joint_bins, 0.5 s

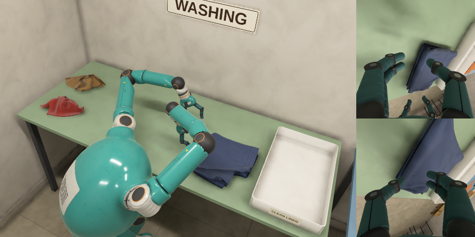R joints 153 22 -86 96 96 -98 109, 437 96 141, 45 -22 -86, 88 -6 48, 45, tips 0 -32 146, 12 31 147, -12 31 146. L joints 108 104 -58 120 -74 68 16, 512 273 140, 39 -30 -87, 77 -41 49, 45, tips 0 32 146, 12 -30 146, -12 -31 147. Torso joints 316. Base. Camera -48 -948 1297, 26 71 -66, 95 -32 3

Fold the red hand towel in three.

110 149 141 113 135 140 40 90 128 128 128 128 128 128 128 128 128 152 103 118 108 126 179 157 92 128 128 128 128 128 128 128 128 128 128 128 128 128
